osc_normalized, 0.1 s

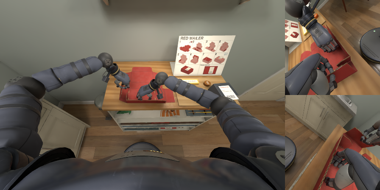R 465 -20 899, 0 -9 -100, -1 100 -9, 41, tips 15 19 125, 21 75 125, 4 74 125, -12 76 122, -27 78 109. L 512 137 972, 0 27 -96, -1 96 27, 0, tips 17 -37 106, 20 -50 107, 7 -45 63, -10 -43 55, -22 -42 51. Base. Head 0 57. Camera 117 0 1496, 54 0 -84, 0 -100 0

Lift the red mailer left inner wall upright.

[0.000, 0.000, 0.000, 0.000, 0.000, 0.000, 0.07, 0.000, 0.000, 0.000, 0.000, 0.000, 0.000, 0.000, 0.000, 0.000, 0.000, 0.000, 0.000, 0.000, 0.000, 0.000, 0.000, 0.000, 0.000, 0.000, 0.000, 0.000, 1.00, 0.000, 0.000, 0.000, 0.000, 0.000, 0.000, 0.000, 0.000, 0.000, 0.000, 0.000, 0.000, 0.000, 0.000, 0.000, 0.000, 0.000, 0.000, 0.000, 0.000]
